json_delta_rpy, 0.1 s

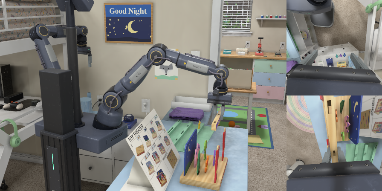R 196 -725 263, 0 0 -100, -17 99 0, 19. L 351 273 411, 0 0 -100, 0 100 0, 110. Base. Camera -1258 -1175 789, 82 50 -27, 52 -86 0

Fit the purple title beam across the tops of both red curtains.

{"right": {"position": {"x": -19.4, "y": -10.6, "z": 0.5}, "grip": 0.00}, "left": {"position": {"x": -0.3, "y": -0.1, "z": 0.1}}}
